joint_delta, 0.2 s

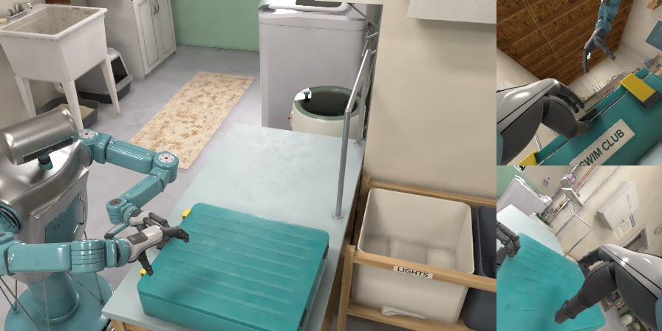R joints 146 38 -119 48 -14 63 121, 732 -243 1038, 25 38 -89, 48 75 45, 96, tips 15 -11 123, 21 103 125, 4 105 125. L joints 99 12 -88 114 -22 -83 86, 629 -84 908, 84 -27 -47, -44 14 -89, 29, tips 15 -27 124, 21 -71 125, 4 -72 125. Torso joints 70. Base. Camera 1222 -974 1893, -28 77 -57, 95 31 -4

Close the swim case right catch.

R518525491539490483513500t500499500i500502499m500501500 L496500497499496500501498t500498500i500500500m500500500 B500500500
